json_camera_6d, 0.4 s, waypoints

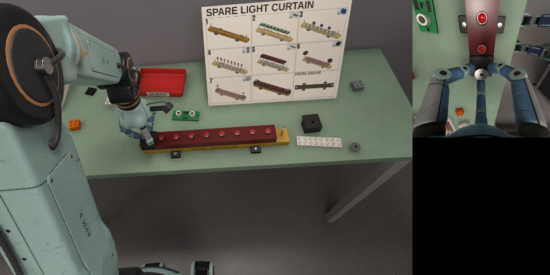R -177 -9 785, 7 53 85, -46 77 -44, 29, tips 0 -22 146, 19 11 147, -20 11 146. Base. Camera 722, -7 -52 -85
{"arm": {"position": [-0.177, -0.009, 0.785], "rotation": [0.884, 0.361, -0.297, -0.462, 0.770, -0.439], "gripper": 0.029, "thumb": [0.000, -0.022, 0.146], "index": [0.019, 0.011, 0.147], "middle": [-0.020, 0.011, 0.146]}, "base": [0.000, 0.000, 0.000]}

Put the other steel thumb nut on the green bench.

{"arm": {"position": [-0.177, -0.008, 0.785], "rotation": [0.255, 0.813, -0.523, -0.964, 0.254, -0.076], "gripper": 0.032, "thumb": [0.000, -0.024, 0.146], "index": [0.021, 0.012, 0.147], "middle": [-0.021, 0.012, 0.146]}, "base": [0.000, -0.001, 0.000]}
